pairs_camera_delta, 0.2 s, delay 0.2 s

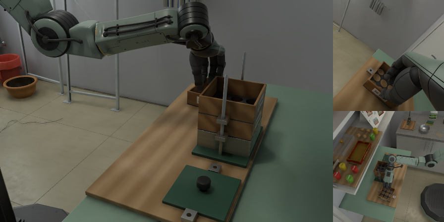R 109 -86 1000, 6 82 57, 43 -54 73, 25, tips 20 34 148, 27 78 150, 5 78 150, -16 79 145. Camera 505, -1 -88 -48

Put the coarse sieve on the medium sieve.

position x=+1 y=+20 z=+9 rotation rx=+0.0 ry=+0.1 rz=+0.0 grip=-7 thumb thumb_x=+0 thumb_y=+4 thumb_z=-1 index index_x=+0 index_y=-2 index_z=+0 middle middle_x=+0 middle_y=-2 middle_z=+0 ring ring_x=+0 ring_y=-2 ring_z=+0
